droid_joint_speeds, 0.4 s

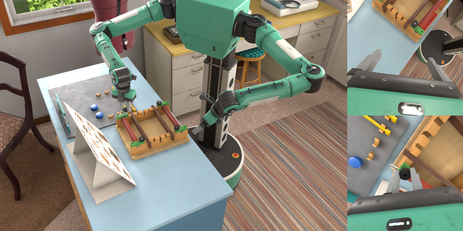R joints 69 42 -85 101 73 -84 -135, 569 -195 128, 0 0 -100, -25 97 0, 25. L joints 77 61 -85 103 109 -66 -57, 563 247 235, -3 -53 -85, -100 4 1, 110. Torso joints 781. Base. Camera 1602 760 1267, -64 -41 -65, -54 84 0

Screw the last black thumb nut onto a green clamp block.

[-0.02, 0.01, 0.00, 0.00, -0.01, 0.01, 0.00, 1.00, 0.00, 0.00, 0.00, 0.00, 0.00, 0.00, 0.00, 0.00, 0.000, 0.000, 0.000, 0.000]
